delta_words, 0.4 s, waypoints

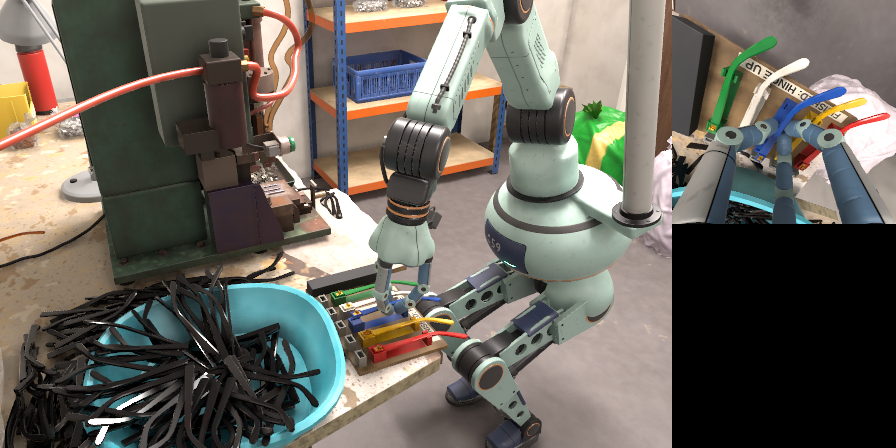R 72 550 723, -12 99 -4, 38 0 -92, 8, tips 0 -16 148, 9 4 147, -8 5 146. Base. Camera 593, -1 49 87, 100 3 0

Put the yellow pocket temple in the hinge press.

R right 1 down 7 away 1 tipaway 2 cw 1 close 4t500503499i499498499m500498500 B500500500
